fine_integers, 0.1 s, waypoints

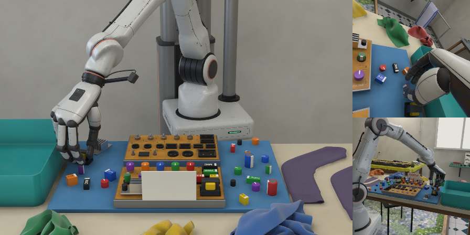R 548 -435 68, 0 1 -100, 68 -74 -1, 21, tips 22 45 176, 33 87 178, 9 88 178, -14 57 94, -30 55 85. Base. Camera 1850 -422 684, -91 17 -37, 19 98 -1
54760,-43462,6782,-29161,-11361,-152,2084,2174,4550,17636,3345,8734,17793,860,8794,17802,-1402,5715,9410,-3049,5544,8496,0,0,0

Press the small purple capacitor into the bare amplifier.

54766,-43921,6603,-30051,-9130,-35,2087,2172,4507,17633,3348,8721,17817,858,8735,17813,-1412,5730,9451,-2973,5527,8521,-6,18,-1
